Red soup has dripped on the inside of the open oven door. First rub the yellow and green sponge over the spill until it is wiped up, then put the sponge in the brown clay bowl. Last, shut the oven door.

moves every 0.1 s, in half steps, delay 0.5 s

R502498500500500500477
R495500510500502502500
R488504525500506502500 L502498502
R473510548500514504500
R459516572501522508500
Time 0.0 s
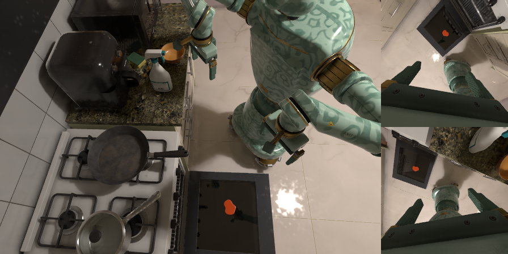C563 R499673397500600499449500586110e485627468 L553676316501600501449500586110e621641301

R447520589501528510500
R445520595501530512500
R441522595501530512500
R439524591501530512500
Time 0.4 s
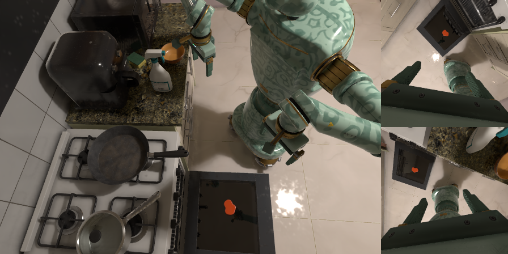C563 R497674400498600499451500587087e484627470 L553676316501600501449500586110e621641301

R435526588501532512500
R434526586503532512500
R430530584503532512500
R424532579503532512500
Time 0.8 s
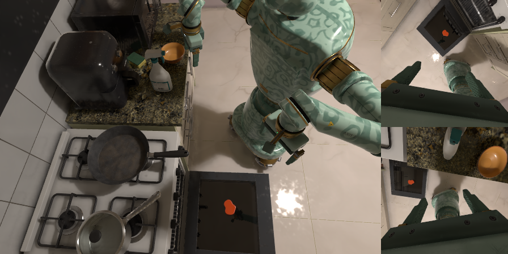C563 R486678419491600500471497596087e483630488 L553676317501600501449500586110e621641301

R421534573501534512500
R415538566501534514500
R412542558503534514500
R407544552503534514500
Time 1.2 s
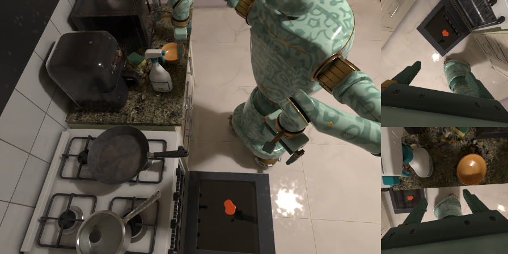C563 R471684438483598504494495600087e485636506 L553676317501600501449500586110e621641301

R404546539501534514500
R403548527501534514500
R402550515503532512500
R403550503501528512500
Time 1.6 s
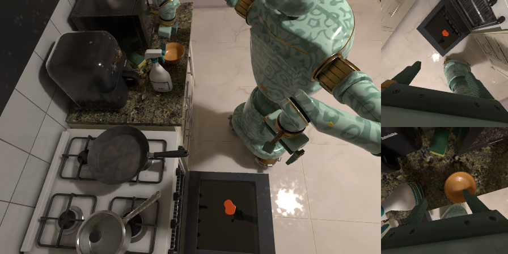C563 R454692453476597509519495598087e488644517 L553676317501600501449500586110e621641301

R420542497501522510500
R446528495501516508500
R470514497499508506500
hold
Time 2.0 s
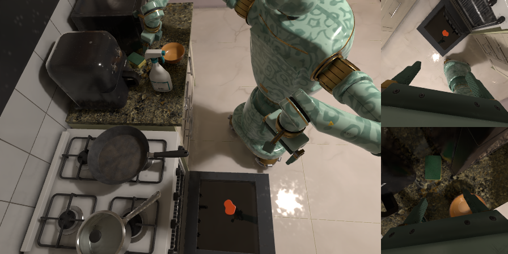C563 R434703461471594517543497590087e485649516 L553676317501600501449500586110e621641301

R498500498500500502500
R500498498
R500498500500500500491
R498504502
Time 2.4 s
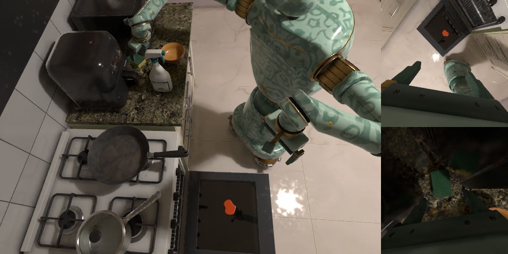C563 R419711460469592522556499583087e480652506 L553676317501600501449500586110e621641301

R498516502
R496530502500502502500
R492542503
R490548503500502500500
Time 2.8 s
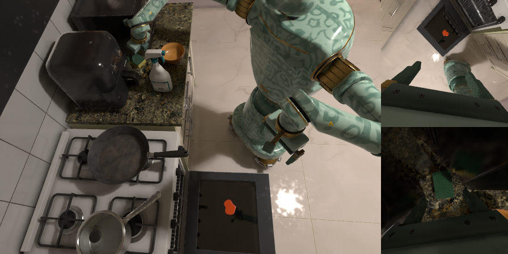C563 R418711460468592522557500582086e479653505 L553676317501600501449500586110e621641301

R490550503500502500500
R492544503
R494532503500502500500
R498518502
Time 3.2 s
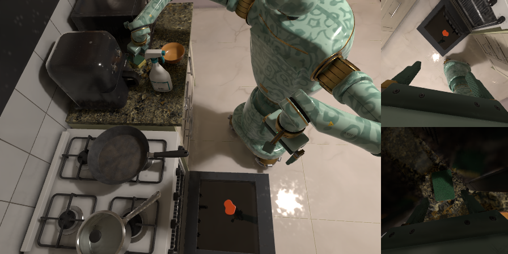C563 R417716460468592522558500582078e479654505 L553676317501600501448500586110e621641301

hold
hold
R502498502500500502465
hold
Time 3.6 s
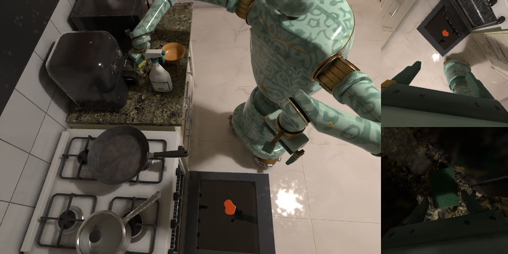C563 R415726461468592523558500581078e477659503 L553676317501600501449500586110e621641301

R500500500500500500500
hold
hold
hold
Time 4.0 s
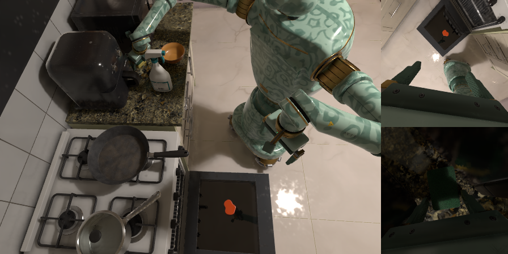C563 R415728461468592523559500581078e477660503 L553676317501600501449500586110e621641301

R506484501 L500500502500500500477
R514464499 L498502504500500502500
R532438499 L495502506498502504500
R548420499 L495502508
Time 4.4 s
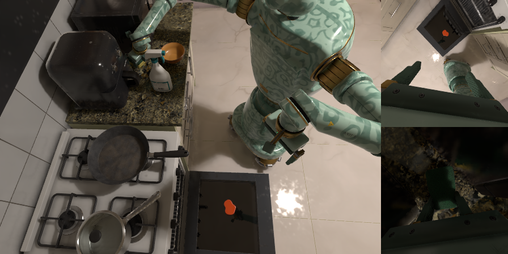C563 R414728461468592523559500581046e477660503 L553676317501600501449500586110e621641301

R568422498 L491504511498502504500
R584432500500504498500 L487506515497502506500
R594446503500510498500 L484508517497502508500
R602454504500514498500 L484508519495504508500
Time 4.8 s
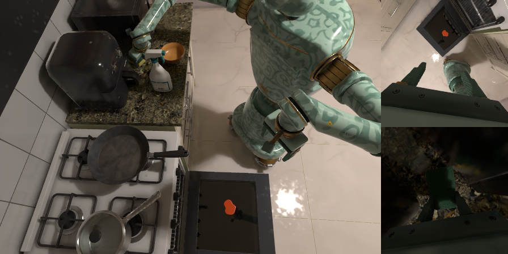C563 R417723461468592523559500581046e478659504 L552676317500600500449500586087e620641301

R606462508502522498500 L482510522495504510500
R609466512500530496500 L478510524495504510500
R602472508500536496500 L478512524495506510500
R594478501500538498500 L477512526495506510500
